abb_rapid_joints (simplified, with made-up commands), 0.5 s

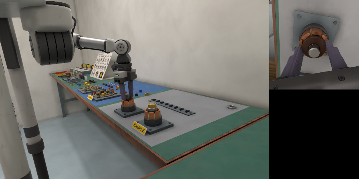R joints -98 99 98 136 89 78 -155, 528 175 84, 0 0 -100, 88 47 0, 45. Torso joints 628. Base. Camera 224 -599 305, 40 89 -23, 90 -42 -8
MoveAbsJ [-98.2,99.3,97.7,135.6,89.0,78.0,-154.8], v10, fine, tool0;
g_MoveTo 45.4;
Set_torso [628.2];
Set_base [0.0,0.0,0.0];

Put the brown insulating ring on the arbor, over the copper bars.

MoveAbsJ [-98.0,98.9,98.6,135.5,89.8,77.6,-154.9], v20, fine, tool0;
g_MoveTo 56.4;
Set_base [-0.1,0.0,0.0];
